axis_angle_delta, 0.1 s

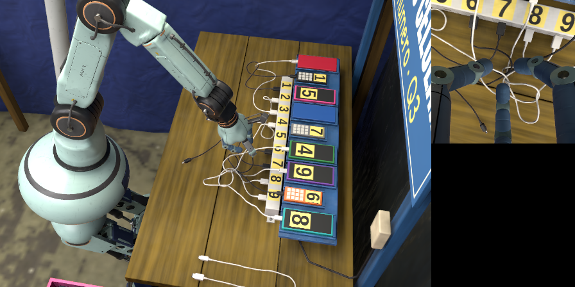R 426 -88 144, 37 3 -93, -54 -80 -25, 29, tips 0 -22 146, 20 11 146, -19 11 146. Base. Camera 223 -912 1232, 8 61 -78, 99 -15 -1

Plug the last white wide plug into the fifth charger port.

position: -1.5 -3.4 -0.2; rotation: -0.18 0.43 0.88 12.4; gripper: 2.9; thumb: 0.0 0.0 0.0; index: 0.0 0.0 0.0; middle: 0.1 0.0 0.0
base: 0.0 0.0 0.0
